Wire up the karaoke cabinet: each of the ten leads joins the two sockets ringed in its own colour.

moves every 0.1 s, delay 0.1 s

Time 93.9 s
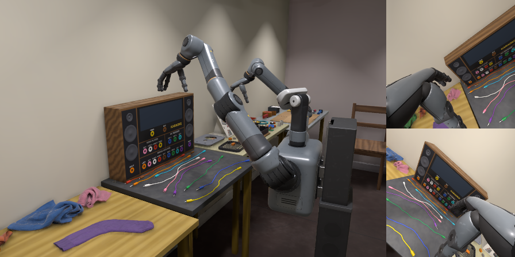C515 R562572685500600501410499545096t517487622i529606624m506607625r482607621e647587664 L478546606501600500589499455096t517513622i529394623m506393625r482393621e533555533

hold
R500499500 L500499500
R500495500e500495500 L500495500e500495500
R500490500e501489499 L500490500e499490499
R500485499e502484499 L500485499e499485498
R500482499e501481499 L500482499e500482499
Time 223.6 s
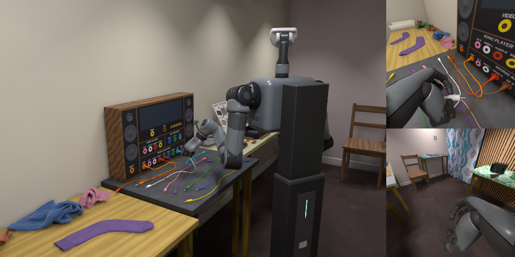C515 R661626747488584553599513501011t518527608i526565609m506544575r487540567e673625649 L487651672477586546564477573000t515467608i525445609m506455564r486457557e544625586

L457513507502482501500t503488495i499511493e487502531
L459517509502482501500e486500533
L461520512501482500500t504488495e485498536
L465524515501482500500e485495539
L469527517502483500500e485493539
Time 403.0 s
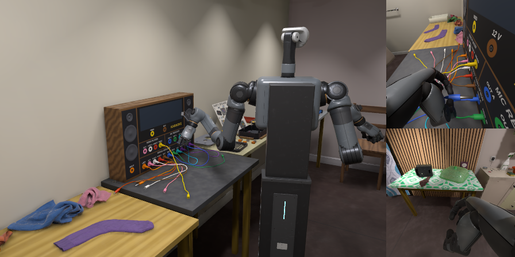C515 R747626662533584543565513425011t517528607i526565609m506544575r487540567e680620586 L477648713465589528521478595001t516467608i525445609m506455564r486457556e542624651

L495500504500500500500t503490495i499509494
L497499501t503494497i500506496
Lt503495498i500505497
L499500501
hold
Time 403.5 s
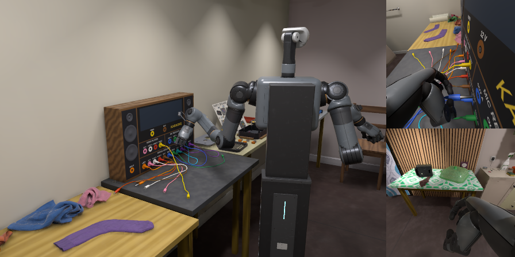C515 R747626662533584543565513425011t517528607i526565609m506544575r487540567e680621586 L474648715465589528520478595001t516467608i525445609m506455564r486457556e543623655

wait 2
L501500500
hold
L500500500
L497500501501501502500
L494500502501502502500
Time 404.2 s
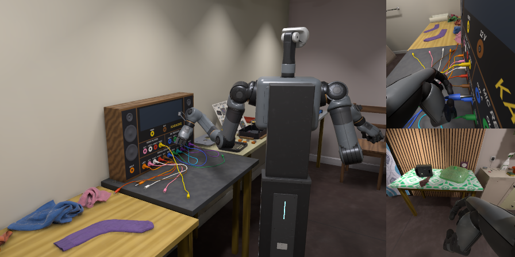C515 R747626662533584543565513425011t517528607i526565609m506544575r487540567e680621586 L474648716465589528520478595001t517468608i525445609m506455564r486457556e543623656

L494500503501502501500
L495500503e503499505
L496500502e506499507
L497500502e504499506
L498498502e501499504
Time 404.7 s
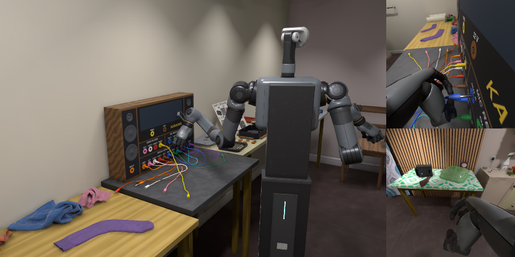C515 R747626662533584543565513425011t517528607i526565609m506544575r487540567e680620586 L471649717464588530523477595001t517468608i525445609m506455564r486457556e543623657

L498497501500500501500
L498497500
L498497500
L499497500
hold
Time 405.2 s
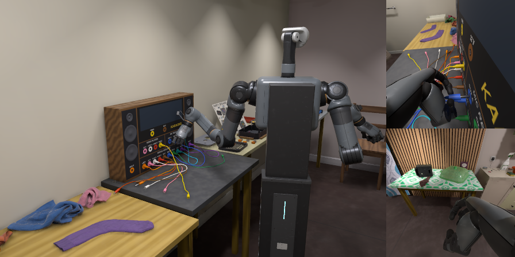C515 R747626662533584543565513425011t517528607i526565609m506544575r487540567e680620586 L470647718463588530523477595001t517468608i525445609m506455564r486457556e543623658

hold
R500500500
hold
hold
L497500502503498504500t501491496i499507496
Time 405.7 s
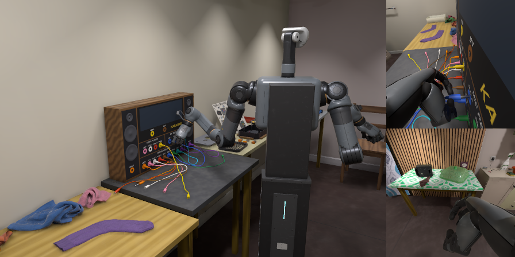C515 R747626662533584543565513425011t517528607i526565609m506544575r487540567e680620586 L469647718463588530523477595001t517468608i525445609m506455564r486457556e543622658

L494500505507496509500t501489495i499509494
L493501507507496510500t502489495
L492500508506497508500t504487495i499512493
L491500508t505485493i499514491
L490500508t505483492i499516489
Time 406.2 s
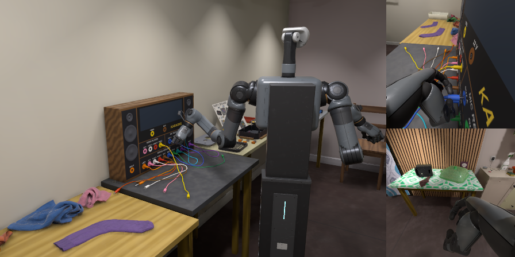C515 R747626662533584543565513425011t517528607i526565609m506544575r487540567e680620586 L467647720451580534521473594000t515466607i525445609m506455564r486457556e544623657

L489499509501500501500t506482491i498519487
L489500509t507480490i498521485e498496510
L492500508t508479489i498522484e503497511
L496500506e504498509
hold
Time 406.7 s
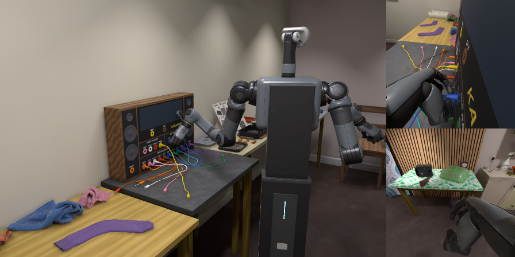C515 R747626662533584544565513425011t517528607i526565609m506544575r487540567e680620586 L464647722449579535520471594000t512464606i525444610m506455564r486457556e544622660

R498499501
hold
hold
L498500503500501500500
L500499501t507486492i499516488m500501502r500501502
L501498501t505498499i500503496m500502507r500503506
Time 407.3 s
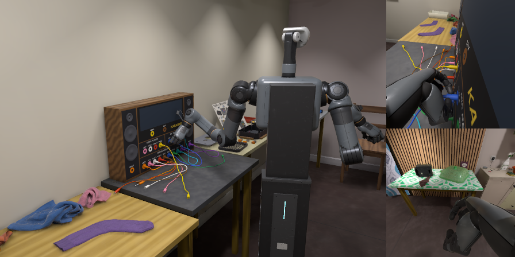C515 R747626662533584544565513425011t517528607i526565609m506544575r487540567e680620586 L464647722449578535521471594000t512463607i525444610m506455564r486457556e545622661

Lt504508502i501493499m500500508r500501507
L500496501t504509502i501491499m500499507r500501509
L501495500t503509502i501492500m500500505r500500507
R500500501 L502493497t501504500i500496500r500501506
L505490495t501501499i500499500r500500501
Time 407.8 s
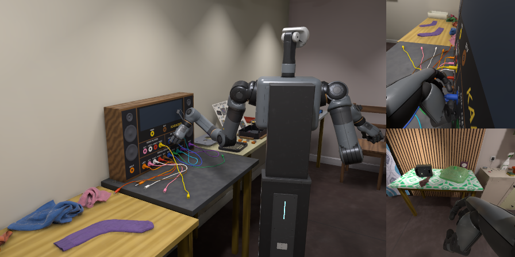C515 R747626662533584543565513425011t517528607i526565609m506544575r487540567e680620586 L464645722449578536521471593010t517472608i526435609m506456573r487459567e545622661

L512487491500501500500t500499499i500501500m500500501r500500499
L520485486499504500500r500500498
L528485481499509499500
L534487479500513497500
L538492484502515496500e521508468
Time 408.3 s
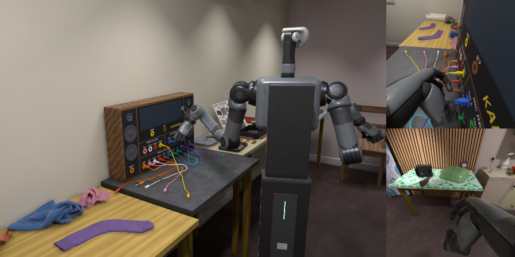C515 R747626662533584543565513425011t517528607i526565609m506544575r487540567e680620586 L473638716453579539528472592010t517472608i526435609m506456575r487460567e551625654

L541499491503515494500e515506465
L541505498504516493500e503503463
L541509504504516492500e498501465
L540512509503516492500e494499471
L541514513503516493500e498499479
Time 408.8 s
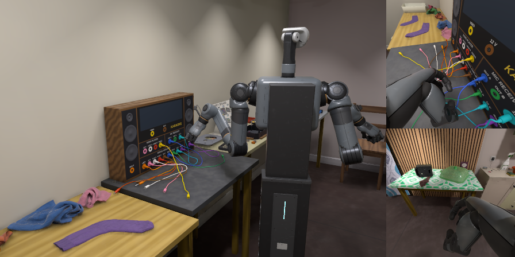C515 R747626662533584543565513425011t517528607i526565609m506544575r487540567e680621586 L496638713475580555549462578010t517472608i526435609m506456575r487460567e557628635

L541516516501516494500e502499486
L541516517499516496500e491498489
L540516517497516500500e476497491
R500500499 L538517516495516503500e480499497
L537518515495515506500e491500505
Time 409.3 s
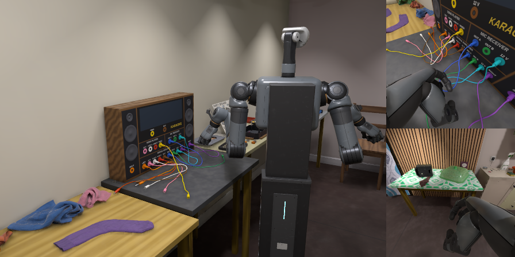C515 R747626662533584543565513425011t517528607i526565609m506544575r487540567e680620586 L519646722498581559567458560010t517472608i526435609m506456575r487460567e552626627

R500500500 L537517516495514508500e497501509
L537517516494514509500e498500511
L535518515495514510500e498500513
L532523513496514510500e498501511
R499500500 L527526511496513509500e498501510
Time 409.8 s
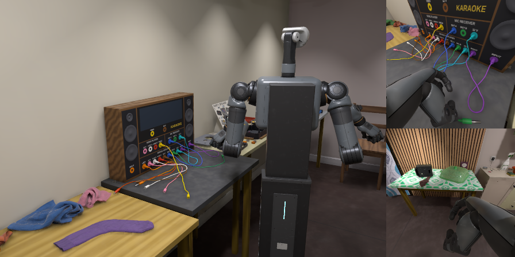C515 R747626662533584543565513425011t517528607i526565609m506544575r487540567e680620586 L538655730501586550585473545010t517472608i526435609m506456575r487460567e549627632

L520527509497511507500e497499507
L514527506498509505500e491498506
R500500500 L507524502499506502500e486498505
L501518500500502500500e490499503
L500511500
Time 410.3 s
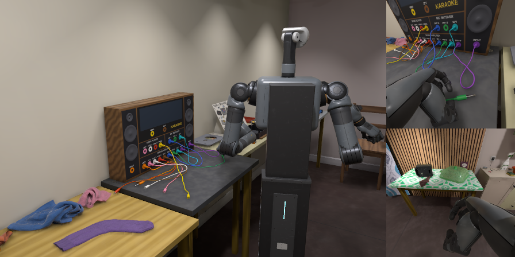C515 R747627662533584543565513425011t517528607i526565609m506544575r487540567e680620586 L550671735498589545596489526010t517472608i526435609m506456575r487460567e545626636

L500506500
hold
L500501500
hold
hold
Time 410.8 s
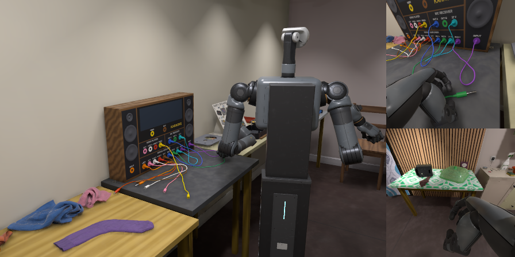C515 R747626662533584543565513425011t517528607i526565609m506544575r487540567e680621586 L550674735499589545596488526010t517472608i526435609m506456575r487460567e545626636

hold
L498501504500499500500
L496504509
R500500500 L495507510500498500500
L496510509500497500500
L498511505
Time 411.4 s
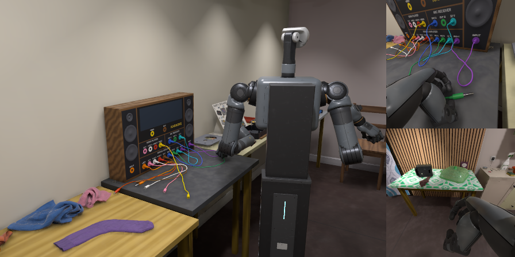C515 R747626662533584543565513425011t517528607i526565609m506544575r487540567e680621586 L548676738498589545595488528010t517472608i526435609m506456575r487460567e545626639

L499510501500499500500
L500506500
L500503500500499500500
hold
Lt500498500i500502500
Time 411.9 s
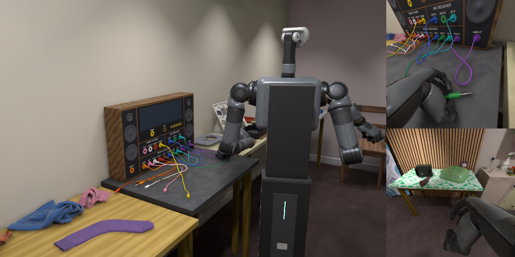C515 R747626662533584544565513425011t517528607i526565609m506544575r487540567e680621586 L547679739496589545595489530010t517472607i526435609m506456575r487460567e547626641

Lt500496500i500504500
hold
Li500504500
Li499504501
Lt499498501i499504501
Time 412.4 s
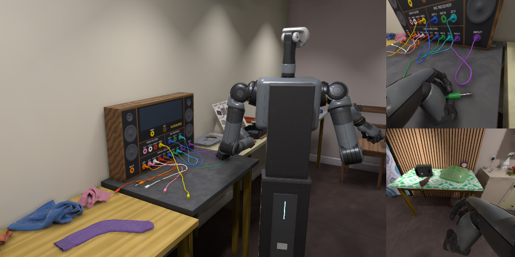C515 R747626662533584543565513425011t517528607i526565609m506544575r487540567e680621586 L548679739496589545594489531004t518469607i525439608m506456575r487460567e547626641

Li499504501
L499503499t499500500i500501500
Lt500497499i500504498m500500498r500500498
Lt500494498i499506497m500500497r500500497
Li499506497m500500497r500500497
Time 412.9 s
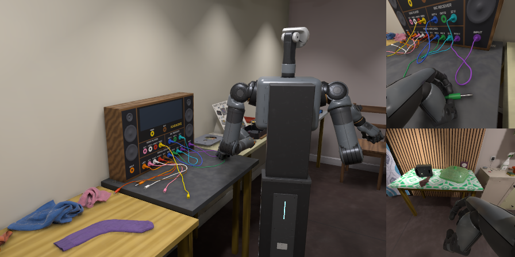C515 R747626662533584543565513425011t517528607i526565609m506544575r487540567e680621586 L548679739496589545594488531002t518468607i525443609m506456575r487460567e547626641

Lm500500497r500500497
Lt500494498m500500497r500500497
Lm500500497r500500497
Lm500500497r500500497
L499501499t501493498i500507497m500500497r500500497
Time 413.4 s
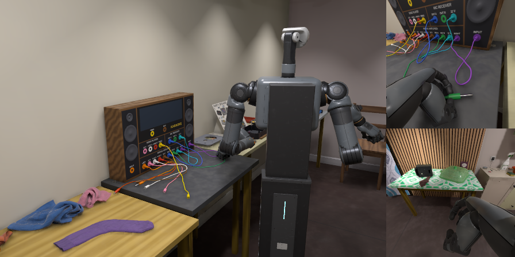C515 R747626662533584543565513425011t517528607i526565609m506544575r487540567e680621586 L548679739496589545594488531001t518467607i525444608m506456569r487460561e547626641

L499496499t501489496i499510494m500500497
L499489499t501488496m500500497r500499498
L500478500500497500500t501492497i499507496m500500497r500499498
L499469499500492499500t502495498i500505498m500499498e503500505
L495461497501488498500t502494498r500499499e505500506
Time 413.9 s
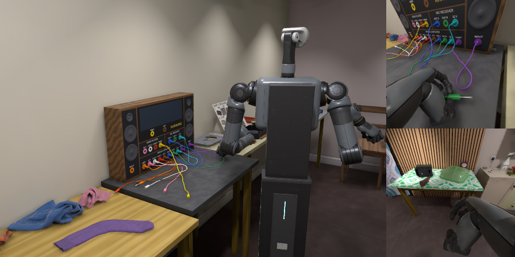C515 R747626662533584543565513425011t517528607i526565609m506544575r487540567e680621586 L547673739495589545593488534000t516466607i525445608m506456564r487459558e547627641

L489458493501485496500t502493498i499507497e507500505
L480461488501483494500t502491497i499508496r500499499
L472467483502482493500t502490496i499509495
L466475479503482493500t503489495i499510494
L462481477503483493500t503488494i499511493
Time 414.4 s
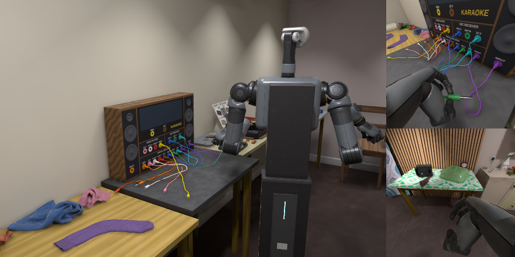C515 R747626662533584543565513425011t517528607i526565609m506544575r487540567e680620586 L537652732491589546577477559000t515466608i525445609m506455564r486458556e550627642

L461485476503483494500
L460488477502483496500t503492497i499507496m500500499e506501493
L459489480501483499500t503495498i499505497e516501501
L458491482500482501500t504494498i500506497e520501510
L456494488498482502500t503492497i499507496e514500520
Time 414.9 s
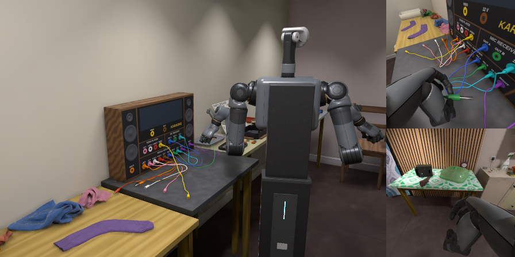C515 R747626662533584543565513425011t517528607i526565609m506544575r487540567e680620586 L517645720484587546555469578000t515466608i525445609m506455563r486457556e554627638

R500500500 L454497496497483503500t503491496i499508495e504498530
L455503509496483504500t503490495i499509494e493495538
L457507519496484504500t503488495i499510494
L464508522497487503500
L472507520498490502500t503488495
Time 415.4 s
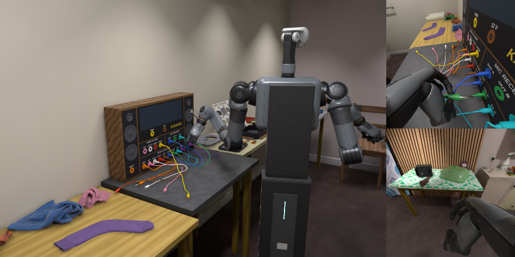C515 R747626662533584543565513425011t517528607i526565609m506544575r487540567e680620586 L490646721466589531525476594000t516466607i525445609m506455563r486457556e554625654

L480504514499495501500i499511494
L486501509
R500500500 L492500505t503490496i499509495
L496500503t503494497i500506496
L498500502t503495498i500505497
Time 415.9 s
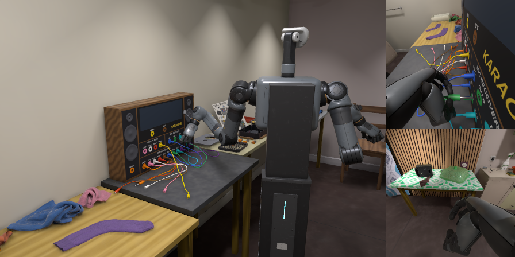C515 R747626662533584543565513425011t517528607i526565609m506544575r487540567e680621586 L481648727464589528519478596000t515466608i525445609m506455563r486457556e548621665

hold
hold
hold
hold
L497502502502498502500
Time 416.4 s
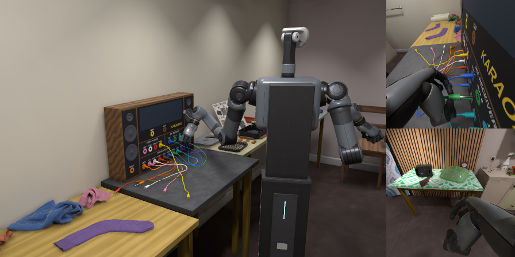C515 R747626662533584543565513425011t517528607i526565609m506544575r487540567e680621586 L481648727463589528520478596001t516467608i525444609m506455563r486457556e547621665

L494504505503497504500
L494503505
R500500499 L496501504
L497500503
L497499502
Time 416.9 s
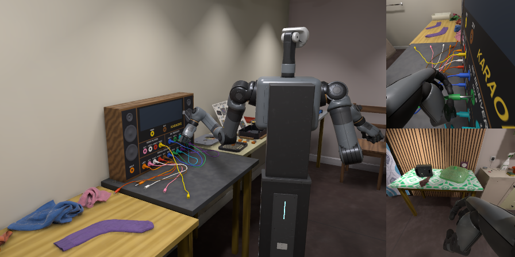C515 R747626662533584543565513425011t517528607i526565609m506544575r487540567e680620586 L478649729460587529518476596001t516467608i525444609m506455563r486457556e547621666

L498498501
L498497501
L498496501e504498506
L499496501e506498507
L500498500
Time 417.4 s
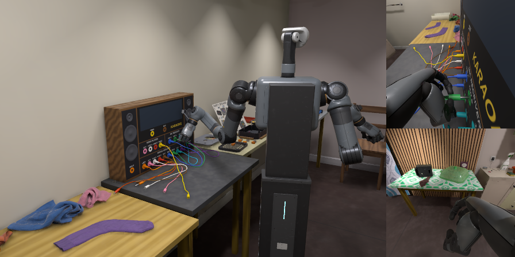C515 R747626662533584543565513425011t517528607i526565609m506544575r487540567e680620586 L477648730460587529518476595001t516467608i525444609m506455563r486457556e547620668

hold
R500500500 L499499499
hold
hold
hold
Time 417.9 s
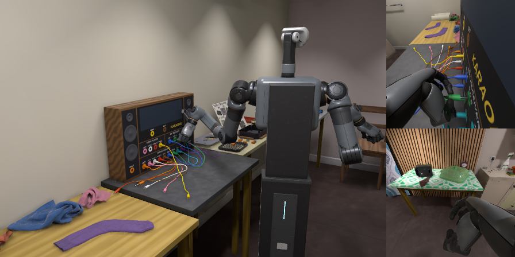C515 R747626662533584543565513425011t517528607i526565609m506544575r487540567e680620586 L477647730460587529518476595001t516467608i525444609m506455563r486457556e547620668

L497500503504496505500t502491496i499508496m500500501r500500501
L494500505507492509500t502489495i499510494
L493500507508492510500t503489495
L493501508506494508500t504486494i499513493
L492501508503497505500t505485492i499515491r500500499
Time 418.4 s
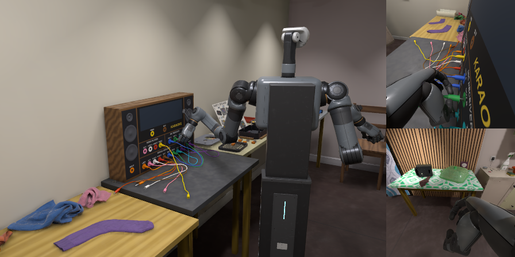C515 R747627662533584543565513425011t517528607i526565609m506544575r487540567e680620586 L474647732447578532512470595000t514466607i525444609m506455564r486457557e548620668

L490500508t506483491i499517489
L489500509t507482491i498519487
R498499502 L489500509t508480489i499521485e499495509
L493500507t508479488i498522484e503496509
L494500506e503497507
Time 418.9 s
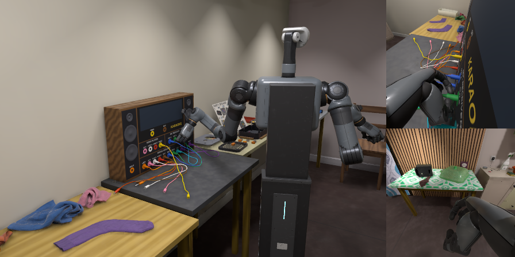C515 R748627662533584544565513425011t517528607i526565609m506544575r487540567e680620586 L472647734444577532511469594000t512463606i525444610m506455564r486457556e548618671

hold
hold
L497500503
R498499501 L501499501t508486493i499516489m500501502r500501502
L501499500t506499498i500503495m500500506r500501505
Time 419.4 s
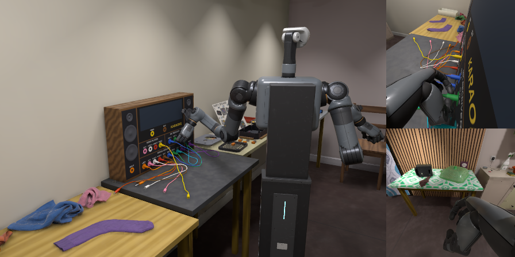C515 R748627662533584544565513425011t517528607i526565609m506544575r487540567e680621586 L472647734444576532511468594000t512463606i525444610m506455564r486457556e549618672

L501498501t504507501i501493499m500502508r500500507
L501496501t504509501i501491499m500501509r500500507
L501495500t504509502i501492500m500499508r500501507
L502493497t502504501i501496500m500498506r500502506
L505490495t501501500i500499500m500499501r500501502
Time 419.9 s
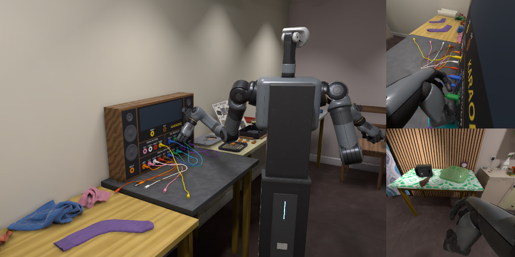C515 R747626662533584543565513425011t517528607i526565609m506544575r487540567e680620586 L472645734444576532511468594011t517472608i526434609m506456575r487459567e550618672

R500500501 L509488491500503500500i500501500
L513487488498507500500
L516488487495511500500i500501500r500500499
L515490487493513501500
L514492487492514503500
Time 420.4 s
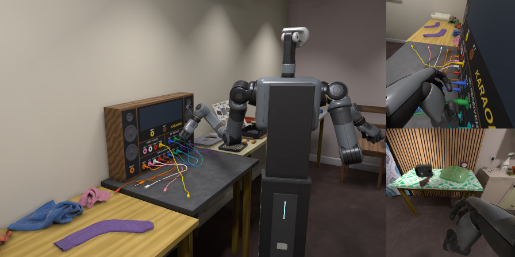C515 R747626662533584543565513425011t517528607i526565609m506544575r487540567e680621586 L479638729448578536523473593011t518473608i526435609m506456575r487460567e553622666

L514492487491514504500
L514492487492514504500
L514492487493515503500
L514492487496516501500
L514492487499516499500e502504470
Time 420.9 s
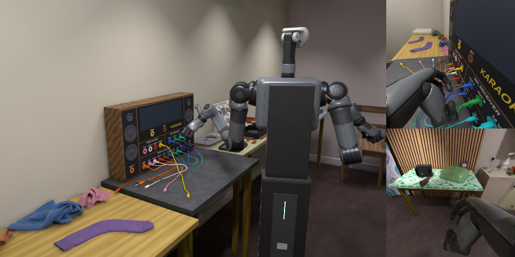C515 R747626662533584543565513425011t517528607i526565609m506544575r487540567e680621586 L486634722453580537548487587011t518473608i526435609m506456575r487460567e556626652

L514493487500516497500e502503470
L513493486501517495500e503502471
L514493486500517496500e497501469
R500500499 L515492487499517498500e490499467
L515492487498516499500e492497469
